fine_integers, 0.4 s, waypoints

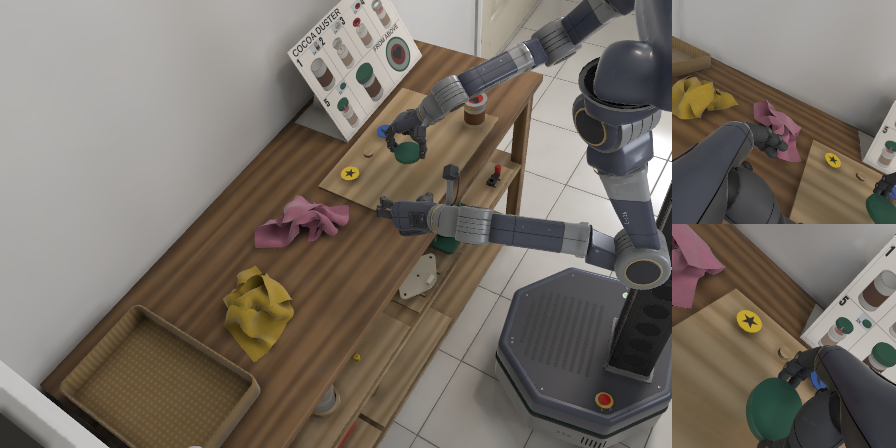R 548 -28 874, 0 0 -100, 99 -11 0, 65, tips 15 6 125, 24 87 126, 6 86 125, -9 40 60, -21 40 54. L 459 209 973, 39 -72 -57, -88 -47 1, 85, tips 15 4 124, 24 -97 125, 6 -97 125, -10 -40 66, -22 -39 59. Base. Camera 76 1043 2053, 36 -52 -77, -90 -41 -15
54842,-2769,87386,-23355,-20952,-16,6504,1543,633,12462,2351,8656,12554,640,8619,12504,-948,4038,5974,-2105,3950,5386,45903,20872,97340,20847,-12406,10847,8545,1518,368,12436,2394,-9662,12546,586,-9691,12494,-984,-4047,6601,-2151,-3904,5939,0,0,0

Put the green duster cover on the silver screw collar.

50589,-10167,90649,-23344,-20956,54,5059,1606,1947,12447,2287,8015,12552,641,7896,12423,-948,4138,5674,-2105,4050,5186,45899,20798,97287,20856,-12407,10850,8585,1525,358,12439,2398,-9635,12536,591,-9695,12489,-989,-4039,6537,-2130,-3908,5945,-17,-1,0
